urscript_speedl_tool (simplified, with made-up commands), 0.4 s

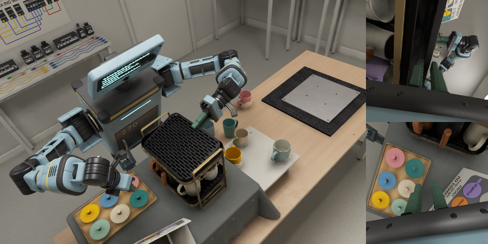R -328 809 526, 14 94 30, 96 -5 -28, 20. L -74 764 746, -71 31 -63, -23 -95 -20, 15. Base. Camera 1237, -11 69 71, 99 16 0

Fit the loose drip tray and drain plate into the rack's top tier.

right: speedl(in_tool([0.000, 0.000, 0.000, 0.00, 0.00, 0.00]), a=5)
right: rq_move(208)
left: speedl(in_tool([0.000, 0.006, 0.017, 0.73, 0.01, 0.00]), a=5)
left: rq_move(165)
set_base([0.000, 0.000, 0.000])
